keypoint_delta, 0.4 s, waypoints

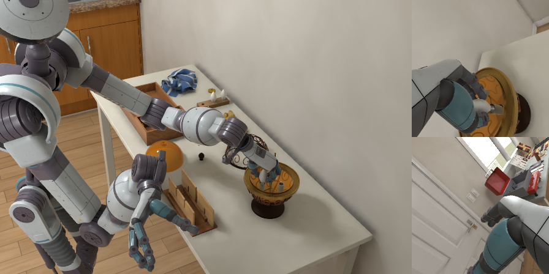R -63 901 781, 69 25 -68, -70 0 -71, 119, tips 21 -14 152, 30 130 154, 6 130 155. L 244 1191 1377, 10 93 34, -95 0 30, 24, tips 21 -36 153, 34 -80 153, 9 -81 153. Base. Camera 1379, 1 59 80, 100 -2 0

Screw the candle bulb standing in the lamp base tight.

R500500501500499501500499501 L474501522577500473524499451t502486496i500505499m500505498 B500500500
